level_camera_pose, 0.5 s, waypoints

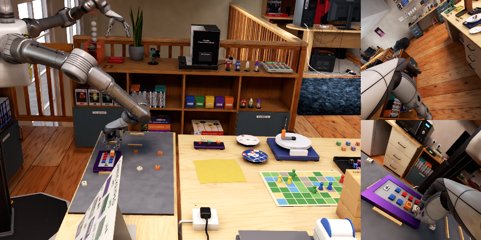R -276 748 1489, -5 100 0, -100 -5 -2, 3, tips 16 36 134, 17 62 135, 7 49 67, -11 46 60. L -348 365 2176, 0 100 0, -93 0 -37, 104, tips 9 10 133, 25 -112 135, 6 -113 135, -11 -113 131. Base. Camera 804, 1 37 93, 100 -4 0
R431687622495600500400495498003t500500500i500500500m500500500r500500500 L413591794500600500407500463104t500500500i500500500m500500500r500500500 B500500500

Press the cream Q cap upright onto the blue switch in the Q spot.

R431688622495600500400495498000t501512496i502490496
